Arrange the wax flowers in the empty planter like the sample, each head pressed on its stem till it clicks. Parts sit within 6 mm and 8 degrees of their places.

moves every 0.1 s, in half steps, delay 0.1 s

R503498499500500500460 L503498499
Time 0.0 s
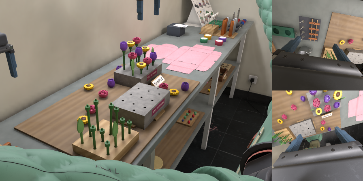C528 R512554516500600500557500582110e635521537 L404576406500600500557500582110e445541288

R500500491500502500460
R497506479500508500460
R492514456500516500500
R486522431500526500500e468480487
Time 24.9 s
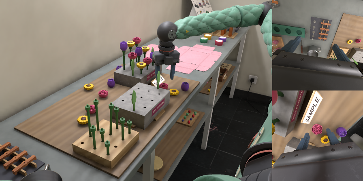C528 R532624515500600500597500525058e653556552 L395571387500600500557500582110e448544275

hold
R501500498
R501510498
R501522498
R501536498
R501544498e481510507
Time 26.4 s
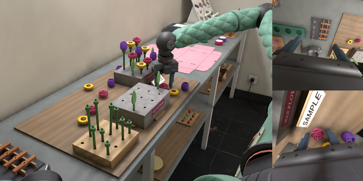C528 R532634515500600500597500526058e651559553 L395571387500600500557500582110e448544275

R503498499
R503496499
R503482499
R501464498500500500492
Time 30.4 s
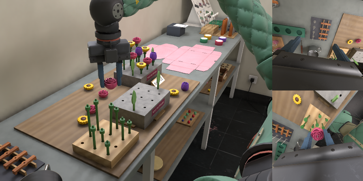C528 R482583420500600500597500526038e572506506 L395571387500600500557500582110e448544275

hold
R502512501
R501530503
R501546503e477520502
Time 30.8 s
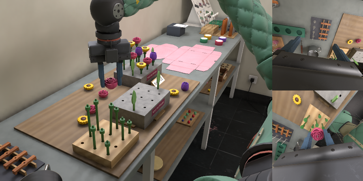C528 R482584420500600500597500526038e572506506 L395571387500600500557500582110e448544275

R501552503
R502544501
R504528502
R504518500
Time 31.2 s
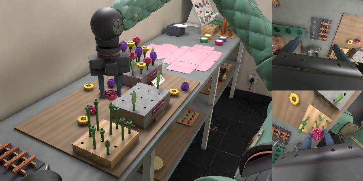C528 R482594420500600500597500526038e569509507 L395572387500600500557500582110e448544276

R503512499
R498508499
R492504498
R490504498
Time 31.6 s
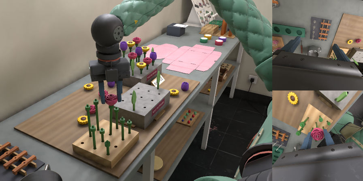C528 R482598420500600500597500526039e568511507 L395571387500600500557500582110e448544275

R495506497
R500510500
R502514501
hold
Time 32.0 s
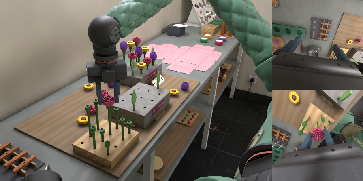C528 R480598420500600500597500526039e566511507 L395571387500600500557500582110e448544275

hold
hold
R504500502e493500497
R504480502
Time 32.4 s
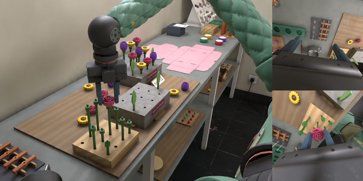C528 R480598420500600500597500526039e566512507 L395572387500600500557500582110e448544276

R503450504
R500422509
R493418528e517490501
R484428552
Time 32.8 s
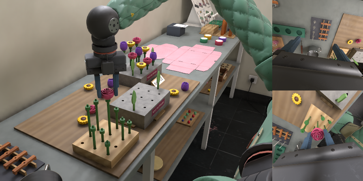C528 R479590420500600500597500526039e569509506 L394572387500600500557500582110e448544275

R476442579
R474454598
R482468609e522522537
R493476614e530522539
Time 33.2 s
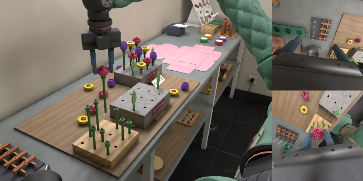C528 R474578435500600500597500526039e575510512 L395571387500600500557500582110e448544276

R512482612e537524544
R524488609e544530547
R542494608e556530551
R555500599e561530549
